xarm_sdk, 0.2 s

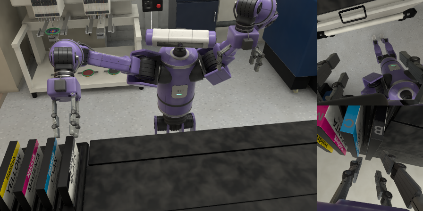R 627 -481 151, 81 0 -58, 0 100 0, 39. L 385 150 176, 0 0 -100, 0 -100 0, 128. Camera 1293 -264 788, -76 9 -64, 12 99 -1
right.set_servo_cartesian([626.6, -480.7, 151.5, 179.9, 54.4, 179.8])
right.set_gripper_position(260)
left.set_servo_cartesian([385.0, 149.7, 176.2, 180.0, 0.0, 0.1])
left.set_gripper_position(850)

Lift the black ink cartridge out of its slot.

right.set_servo_cartesian([645.0, -479.8, 133.4, 179.4, 56.2, 179.3])
left.set_servo_cartesian([385.2, 149.6, 176.0, 180.0, 0.0, 0.0])
